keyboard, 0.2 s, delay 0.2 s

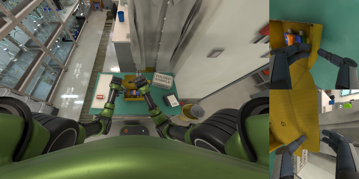R 32 668 473, -2 47 88, -1 -88 47, 44, tips 0 -31 146, 12 30 147, -12 30 147. L -113 863 391, 43 90 0, -90 43 -2, 17, tips 0 16 127, 12 -17 129, -12 -18 129. Base. Head 0 63. Camera 931, 0 89 45, 100 0 0

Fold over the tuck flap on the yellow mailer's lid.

L> x11 thumb 0 14 11 index 0 -10 7 middle 0 -10 7
